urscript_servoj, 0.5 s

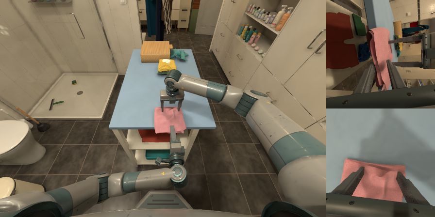R joints 66 19 -78 89 -118 90 64, 644 -48 18, 11 0 -99, 6 -100 0, 92. L joints 18 8 -82 108 -56 -92 -12, 498 -52 0, 97 5 -24, 24 1 97, 35. Torso joints 767. Base. Head 0 50. Camera 132 0 638, 64 0 -77, 0 -100 0
servoj([1.1584, 0.3280, -1.3668, 1.5505, -2.0631, 1.5763, 1.1132]) # right
rq_move(72) # right
servoj([0.3215, 0.1465, -1.4326, 1.8833, -0.9840, -1.5979, -0.2063]) # left
rq_move(186) # left
set_torso([0.767])
set_base([0.000, 0.000, 0.0000])
set_head([-0.0003, 0.8717])

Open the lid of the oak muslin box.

servoj([1.1542, 0.3315, -1.3647, 1.5505, -2.0612, 1.5699, 1.1118]) # right
servoj([0.3218, 0.1476, -1.4327, 1.8836, -0.9863, -1.5972, -0.2057]) # left
rq_move(206) # left
set_base([0.000, 0.000, 0.0002])
set_head([-0.0021, 0.8712])
